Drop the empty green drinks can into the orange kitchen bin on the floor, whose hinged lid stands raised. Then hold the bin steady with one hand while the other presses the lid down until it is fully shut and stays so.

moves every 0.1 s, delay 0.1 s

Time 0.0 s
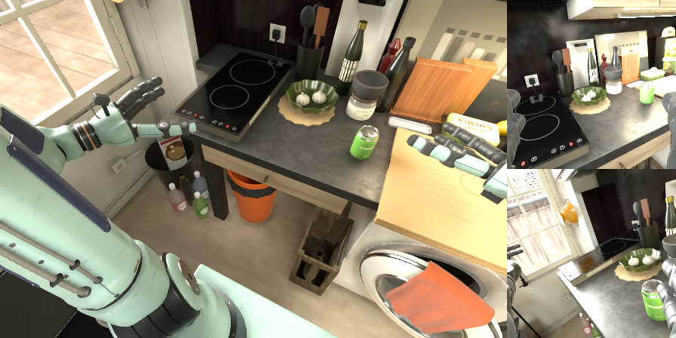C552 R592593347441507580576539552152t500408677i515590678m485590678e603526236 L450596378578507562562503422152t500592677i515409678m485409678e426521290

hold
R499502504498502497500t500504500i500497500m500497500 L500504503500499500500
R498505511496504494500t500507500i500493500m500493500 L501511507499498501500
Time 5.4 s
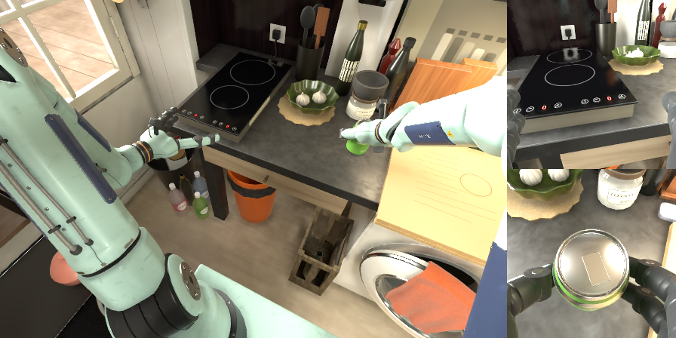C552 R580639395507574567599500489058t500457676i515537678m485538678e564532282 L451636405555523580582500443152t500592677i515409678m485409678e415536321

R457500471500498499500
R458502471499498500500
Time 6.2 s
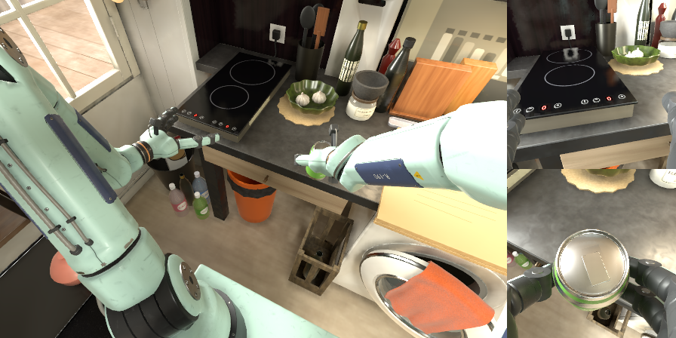C552 R544639370503574567600500496058t500457676i515537678m485538678e551523264 L451636405555523580582500443152t500592677i515409678m485409678e415536321

R471502479
R480502486
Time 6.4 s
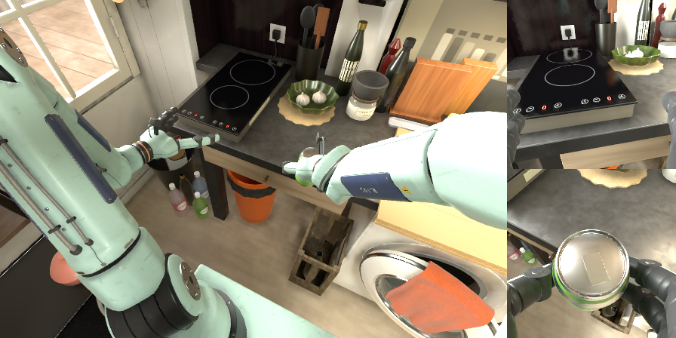C552 R536640365502574567600500498058t500457676i515537678m485538678e548522261 L451636405555523580582500443152t500592677i515409678m485409678e415536321

R490501493
R497501498499499500500
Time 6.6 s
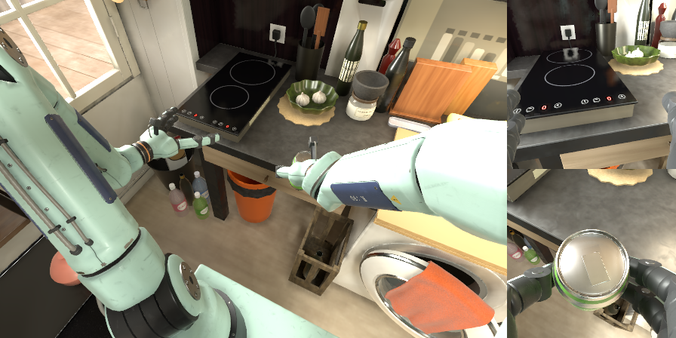C552 R532640362502574567600499498058t500457676i515537678m485538678e546522259 L451636405555523580582500443152t500592677i515409678m485409678e415536321

hold
hold
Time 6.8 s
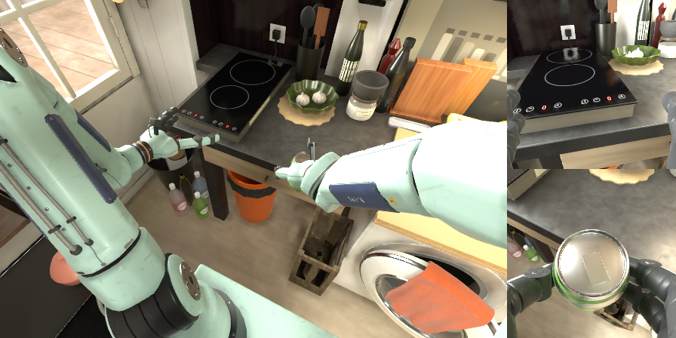C552 R532640362501574567600499499058t500457677i515537678m485538678e545522259 L451636405555523580582500443152t500592677i515409678m485409678e415536321

hold
R500501500e502502500 L500502500
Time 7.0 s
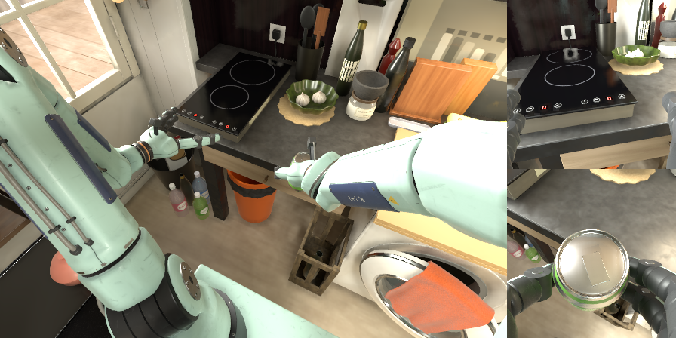C552 R532640362501574567600499499058t500457677i515537678m485538678e545522259 L451636405555523580582500443152t500592677i515409678m485409678e415536321

R500505500e502505500 L500505500e499505498
R500509500e501509500 L500509500e500509498
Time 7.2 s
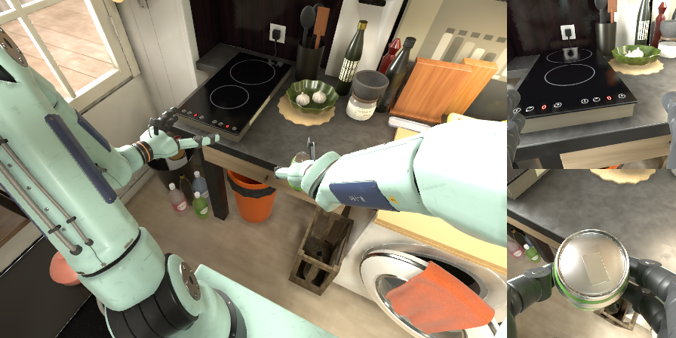C552 R532640362501574567600499499058t500457676i515537678m485538678e545521259 L451636405555523580582500443152t500592677i515409678m485409678e415536321

R500512500e500513499 L500512500e500512498
R501515500e500516499 L501515500e500515499
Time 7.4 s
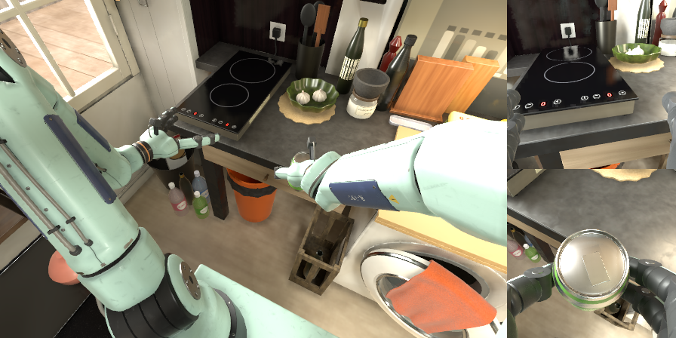C552 R532640362501574567600499499058t500457676i515537678m485538678e545521259 L451636405555523580582500443152t500592677i515409678m485409678e415535321

R501519500e499519500 L500518500e500518499
R500522500e501521502 L500522500e500521501
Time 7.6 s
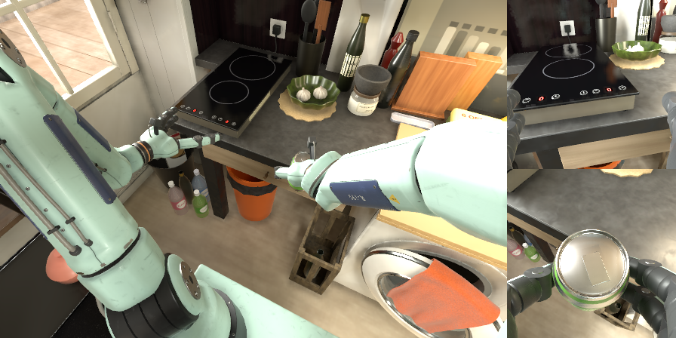C552 R532640362501574567600499499058t500457676i515537678m485538678e545521259 L451636405555523580582500443152t500592677i515409678m485409678e415535320

R500525500e503522504 L500525500e499524503
R500527500e504523506 L500526500e498525504
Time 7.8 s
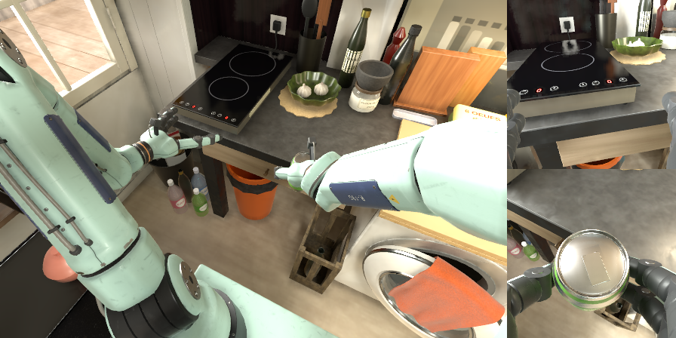C552 R532640362501574567600499499058t500457676i515537678m485538678e545520259 L451636405555523580582500443152t500592677i515409678m485409678e415535321

R500524500e502522503 L500524500e499522501
R500522500e501521500 L500522500e500522500
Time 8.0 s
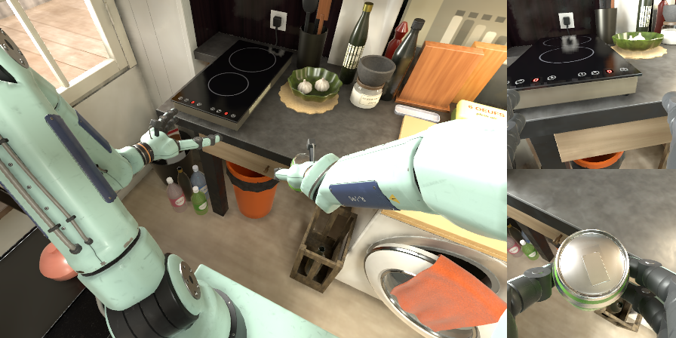C552 R532642362501574567600499499058t500457676i515537678m485538678e546521260 L451637405555523580582500443152t500592677i515409678m485409678e414536322

R500520499e500521499 L500521499e501521499
R501521499e500521499 L500521500e501521499
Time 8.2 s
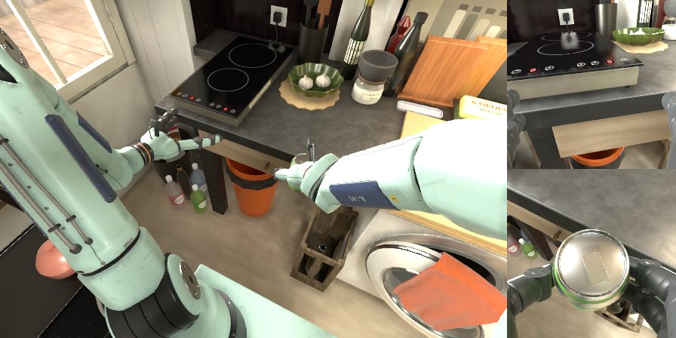C552 R532642362501574567600499499058t500457676i515537678m485538678e546521261 L451637405555523580582500443152t500592677i515409678m485409678e414536322

R500521500e500521500 L500521500e501521499
R500522500e500522501 L500522500e500521500
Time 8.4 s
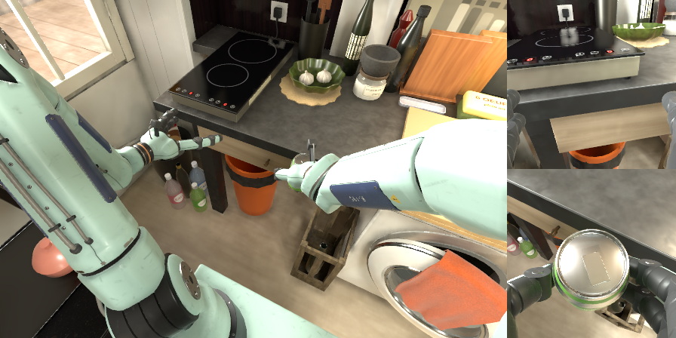C552 R532641362501574567600499499058t500457677i515537678m485538678e546521260 L451637405555523580582500443152t500592677i515409678m485409678e414536322

R500522500e501522501 L500523500e500522501
R500521500e500521500 L500521500e500521499
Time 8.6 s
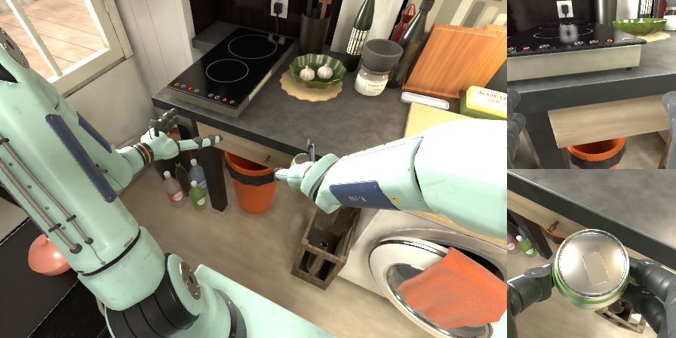C552 R532642362501574567600499499058t500457676i515537678m485538678e546521260 L451638405555523580582500443152t500592677i515409678m485409678e414536322

R500520500e499521499 L501519500e501520498
R500521500e500521500 L500521499e500521499
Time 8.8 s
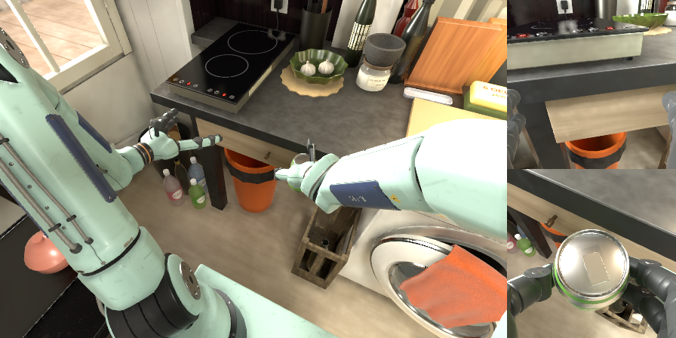C552 R532641362501574567600499499058t500457676i515537678m485538678e546521260 L451637405555523580582500443152t500592677i515409678m485409678e414536322

R500521500e500521500 L500522500e500521500
R500521500e499521499 L500521500e500520499
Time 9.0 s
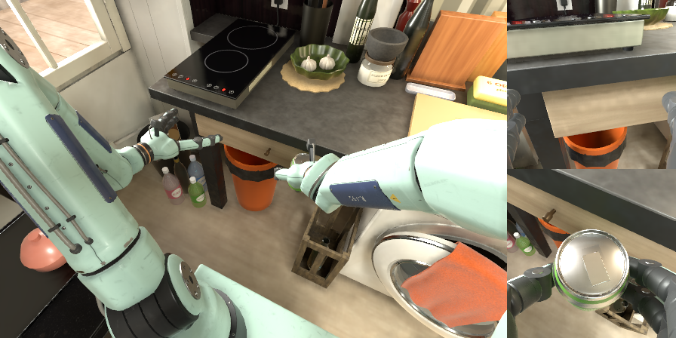C552 R532641362501574567600499499058t500457676i515537678m485538678e546521260 L451637405555523580582500443152t500592677i515409678m485409678e414536322

R500522499e500521500 L500521500e500521500
R501522499e500521500 L500521500e500521500
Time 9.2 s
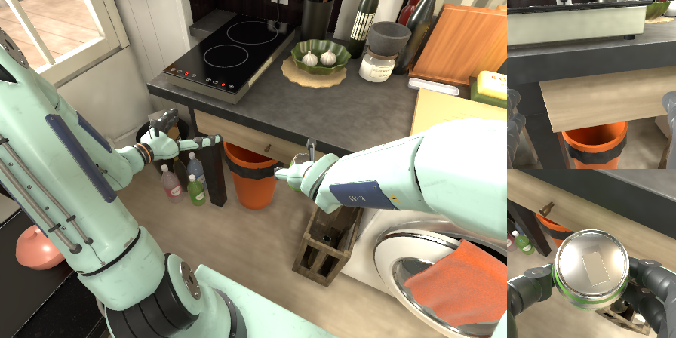C552 R532641362501574567600499499058t500457676i515537678m485538678e546521260 L451637405555523580582500443152t500592677i515409678m485409678e414536322

R501520500e500521499 L500521500e501520499
R500521500e500522500 L500521500e500521499
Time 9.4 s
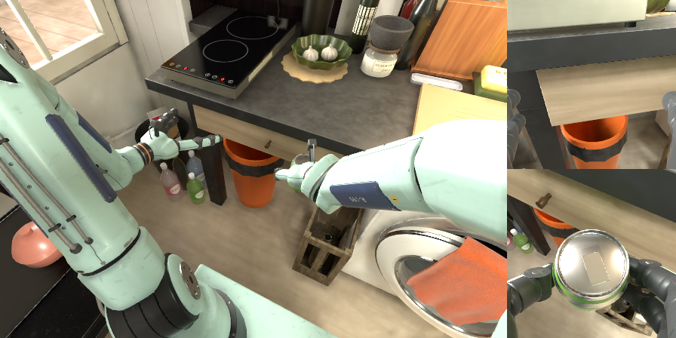C552 R532642362501574567600499499058t500457677i515537678m485538678e546521260 L451637405555523580582500443152t500592677i515409678m485409678e414536322

R500521500e499522500 L500521500e500521499
R500522500e500522501 L500522500e500521500
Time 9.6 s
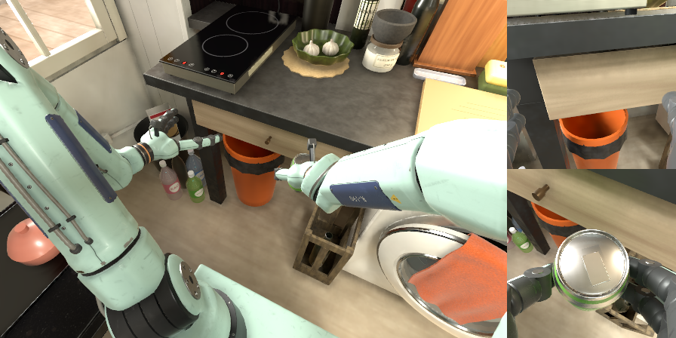C552 R532641362501574567600499499058t500457676i515537678m485538678e546521260 L451637405555523580582500443152t500592677i515409678m485409678e414536322

R500521500e500521500 L501521500e501520499
R500521500e500521500 L501521500e500521499
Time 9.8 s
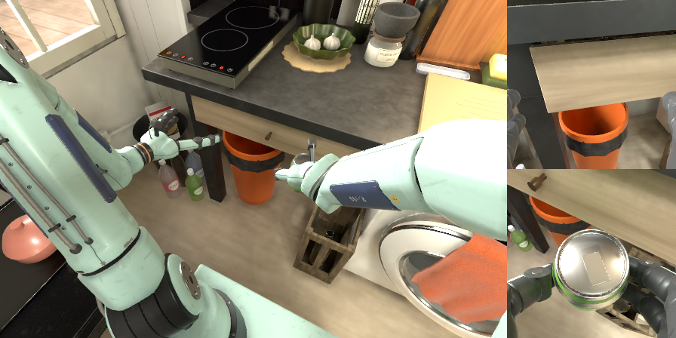C552 R532641362501574567600499499058t500457676i515537678m485538678e546521260 L451637405555523580582500443152t500592677i515409678m485409678e414536322

R500521500e500521500 L500522500e500521500
R500522500e500521500 L499522499e500521500
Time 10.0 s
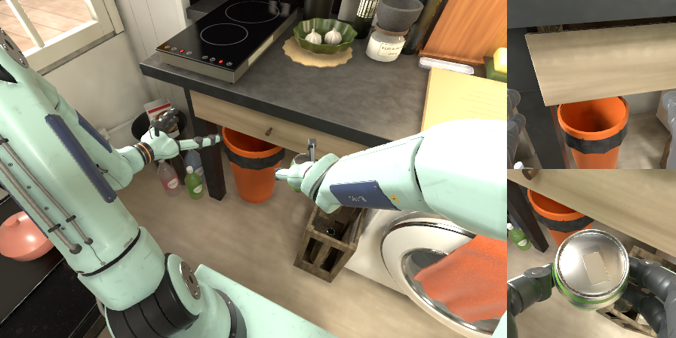C552 R532641362501574567600499499058t500457676i515537678m485538678e546521260 L451637405555523580582500443152t500592677i515409678m485409678e414536322

R500522500e500522500 L500521500e501521499
R500522500e500522500 L500522500e500521499
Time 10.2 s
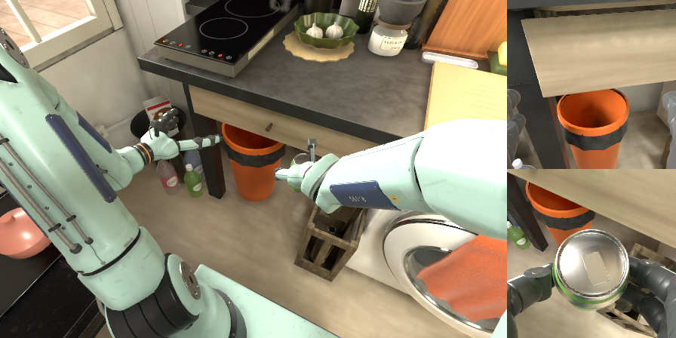C552 R532642362501574567600499499058t500457676i515537678m485538678e546521260 L451637405555523580582500443152t500592677i515409678m485409678e414536322

R500522500e500522500 L500522500e500522500
R500522500e500522500 L500522500e500521500
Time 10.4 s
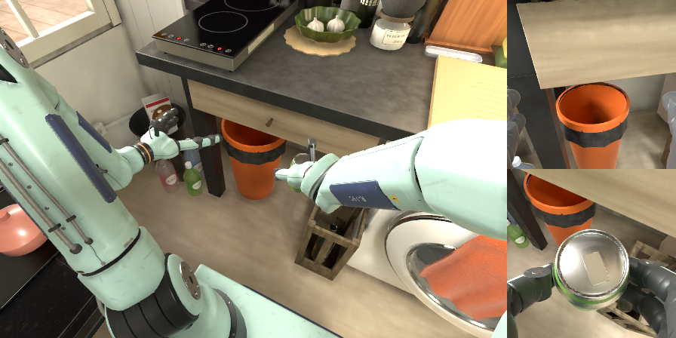C552 R532641362501574567600499499058t500457677i515537678m485538678e546521260 L451637405555523580582500443152t500592677i515409678m485409678e414536322

R500522499e500522500 L501522500e500521500
R500521500e500521499 L500521500e500521499
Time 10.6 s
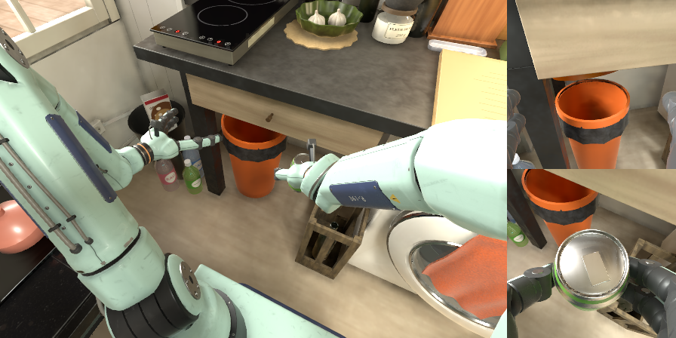C552 R532642362501574567600499499058t500457677i515537678m485538678e546521260 L451637405555523580582500443152t500592677i515409678m485409678e414536322

R500521500e499521499 L500521500e500521499
R500520500e499521499 L500520500e501520499
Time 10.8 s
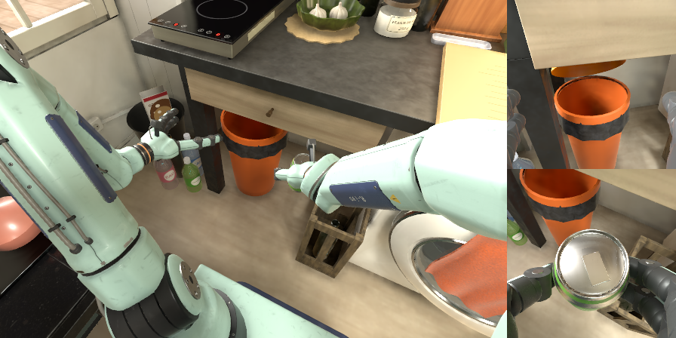C552 R532641362501574567600499499058t500457676i515537678m485538678e546521260 L451637405555523580582500443152t500592677i515409678m485409678e414536322

R500519500e498520497 L500519500e501519498
R501516500e496520494 L500516500e502517495
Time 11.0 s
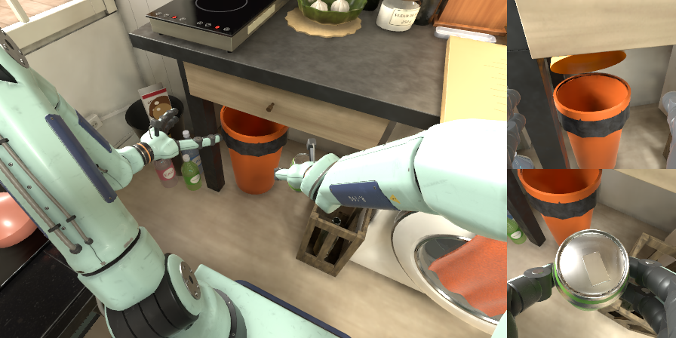C552 R532641362501574567600499499058t500457676i515537678m485538678e546521260 L451637405555523580582500443152t500592677i515409678m485409678e414536322

R500512500e497515495 L500512500e502513495
R500508500e499510498 L500508500e501508498
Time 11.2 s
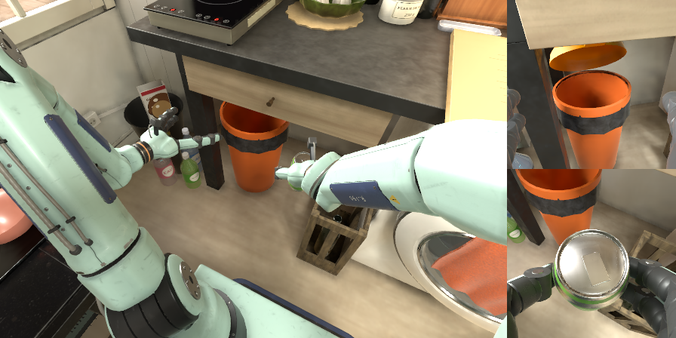C552 R532640362501574567600499499058t500457676i515537678m485538678e545521259 L451636405555523580582500443152t500592677i515409678m485409678e415535321

R500504500e500504500 L500505500e500504500
Re500501501
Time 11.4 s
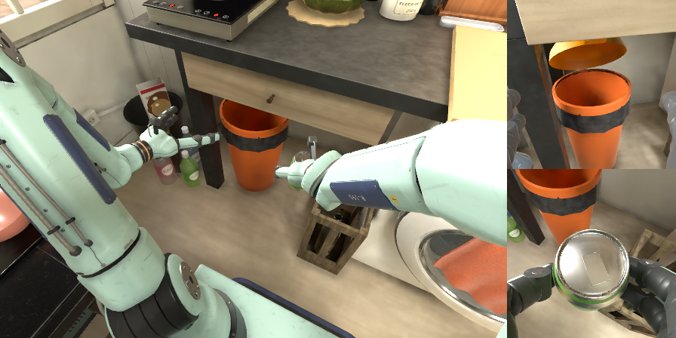C552 R532640362501574567600500499058t500457676i515537678m485538678e545521258 L451635405555523580582500443152t500592677i515409678m485409678e415536320

hold
hold
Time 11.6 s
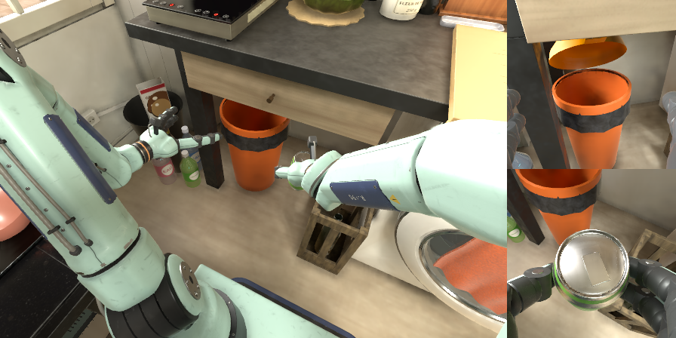C552 R532640362501574567600499499058t500457676i515537678m485538678e545522258 L451636405555523580582500443152t500592677i515409678m485409678e415536320

L500500500
hold
Lt500501499i500499499m500499499
Lt500508496i500492496m500492496
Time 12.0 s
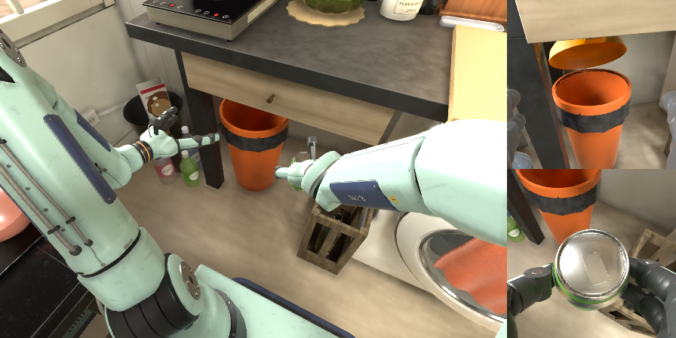C552 R532640362501574567600499499058t500457676i515537678m485538678e545521259 L451636405555523580582500443152t500592677i515409678m485409678e415536320

Lt500518489i500482490m500482490
Lt500523483i500477486m500477486
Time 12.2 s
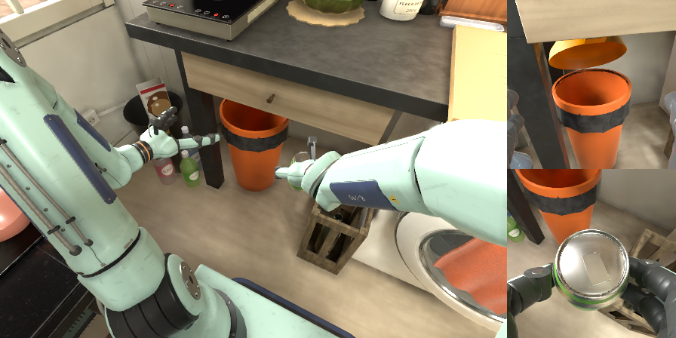C552 R532640362501574567600499499058t500457676i515537678m485538678e545521259 L451636405555523580582500443152t500596674i515405676m485405676e415536320

Lt500521484i500479486m500479486
Lt500513489i500487490m500487490
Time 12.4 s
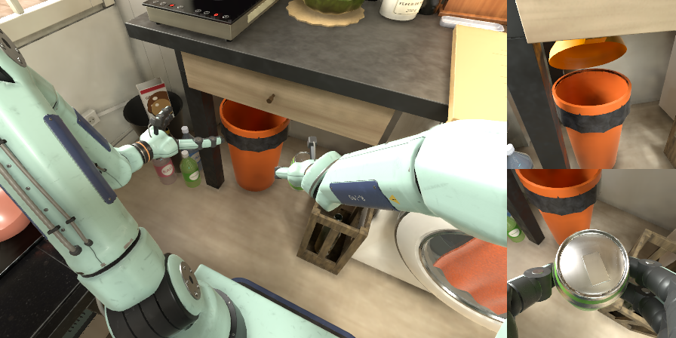C552 R532640362501574567600499499058t500457676i515537678m485538678e545521259 L451636405555523580582500443152t500611664i515391667m485391667e415536320

Lt500505495
hold
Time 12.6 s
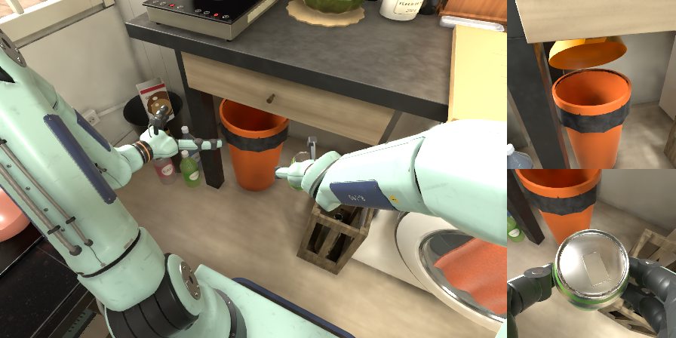C552 R532640362501574567600499499058t500457676i515537678m485538678e545521259 L451636405555523580582500443152t500619657i515383661m485383661e415536320

hold
R494502508503502501500 L507515505500498500500
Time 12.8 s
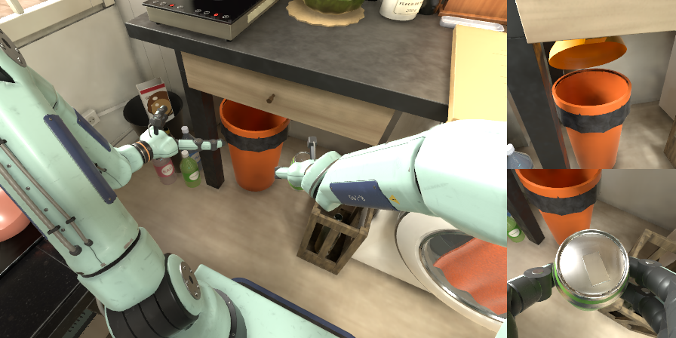C552 R532640362501574567600499499058t500457676i515537678m485538678e545521259 L451636405555523580582500443152t500619657i515382660m485382660e415536320

R487503516506503501500 L514530510501496500500
R482505523508503500500e489511521 L519541514502494499500
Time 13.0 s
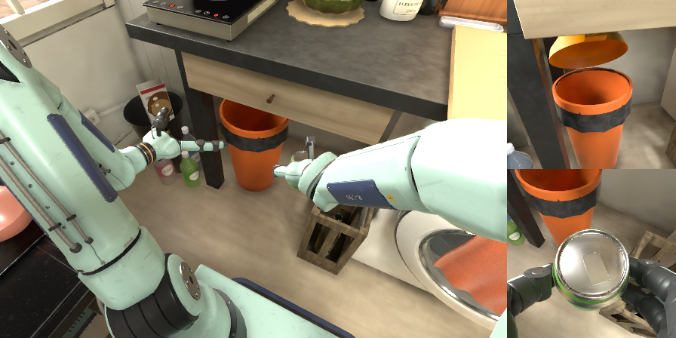C552 R530640365502573569600500497058t500457676i515537678m485538678e545522260 L453640407554523581583500445152t500619656i515382660m485382660e414538323

R479503526509504500500e481513522 L521543514502494499500
R477504528510504500500e478515523 L522547515502494499500
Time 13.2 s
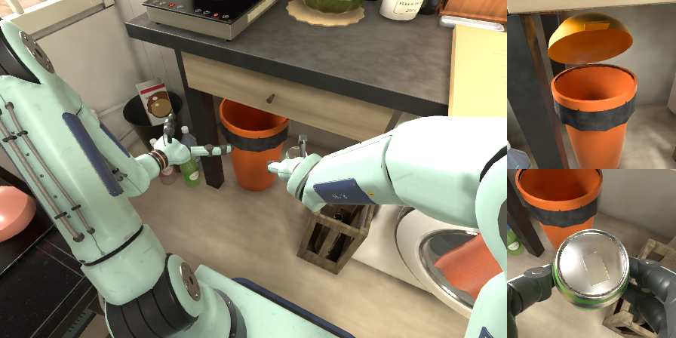C552 R526641370504568573600500495058t500457676i515537678m485538678e543524265 L457648410551521584586500448152t500619656i515382660m485382660e413545332

R477504528510504500500 L522547515502494499500
R477505527510504500500 L522547515502493499500
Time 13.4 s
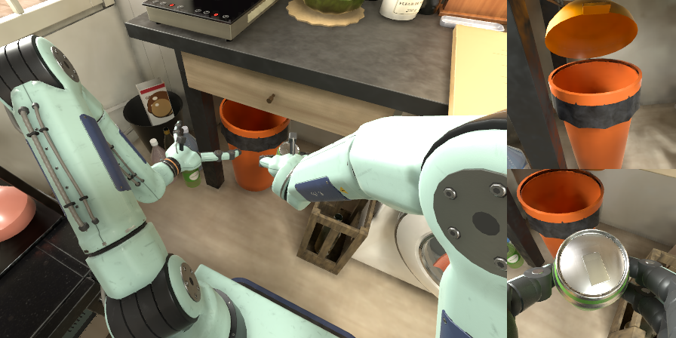C552 R522642376506563577600501492058t500457676i515537678m485538678e539527269 L461658413547519586588500452152t500619656i515382660m485382660e412555342

R477506527511503500500 L521546516502493499500
R476508528512502500500 L522547516502494499500
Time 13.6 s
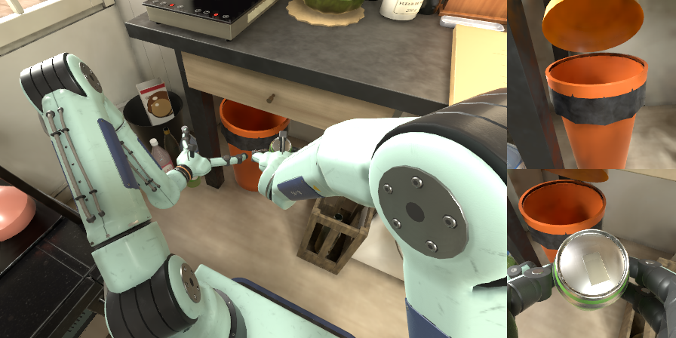C552 R517643382508558581599501489058t500457676i515537678m485538678e533531274 L466668416543518588590501456152t500619656i515382660m485382660e413567352

R475508528512502500500 L523548516502494499500e513560532
R475509527512501499500 L523548516501493499500e516561527
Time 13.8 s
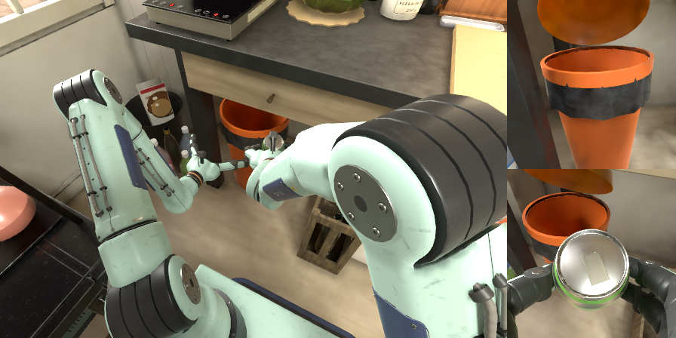C552 R512644388510551586599502488058t500457676i515537678m485538678e527536279 L470678420540516590592501460152t500619656i515382660m485382660e416579360

R475511527513500499500 L523548516501493499500e519558523
R475512527513499500500 L523548517502494499500e522559519
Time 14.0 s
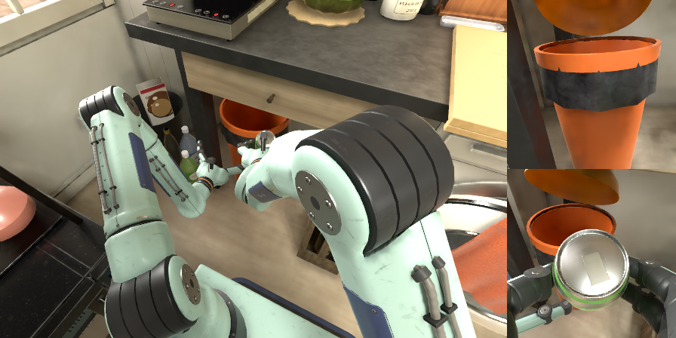C552 R507646394511543590599502487058t500457676i515537678m485538678e521542283 L475688424535515592593500464152t500619656i515382660m485382660e419592366

R475513526513499500500 L522549517502494499500e524558515
R476513525513498499500e483522511 L522548517501494500500e525555510
